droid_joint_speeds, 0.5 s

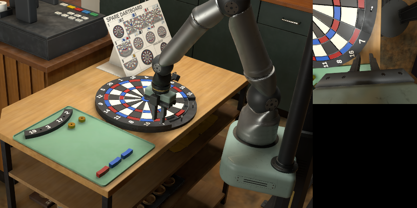R joints -34 21 -36 132 22 33 91, 402 13 75, 0 -1 -100, -94 34 0, 25. Torso joints 488. Base. Camera 75 1518 1029, 19 -84 -50, -96 -26 7

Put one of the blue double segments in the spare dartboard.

[-0.35, 0.22, 0.10, -0.37, 0.05, 0.17, 0.49, 0.77, 0.000, 0.000, 0.000, 0.000]
